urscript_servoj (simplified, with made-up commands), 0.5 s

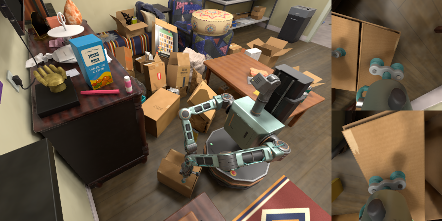R joints 85 11 50 96 50 8 47, 437 -98 199, -1 0 -100, 81 59 -1, 40. L joints 100 -6 38 75 39 -22 -57, 565 36 285, 1 1 -100, 80 60 1, 40. Torso joints 183. Camera 919 449 1566, -29 -64 -71, -91 41 0
right: servoj([1.4867, 0.1982, 0.8792, 1.6759, 0.8710, 0.1374, 0.8204])
right: rq_move(0)
left: servoj([1.7433, -0.1120, 0.6551, 1.3016, 0.6886, -0.3769, -0.9914])
left: rq_move(0)
set_torso([0.183])

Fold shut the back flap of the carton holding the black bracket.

right: servoj([1.4798, 0.1972, 0.8757, 1.6674, 0.8672, 0.1354, 0.8148])
left: servoj([1.6307, -0.1742, 0.6368, 1.2783, 0.6633, -0.2885, -0.9368])
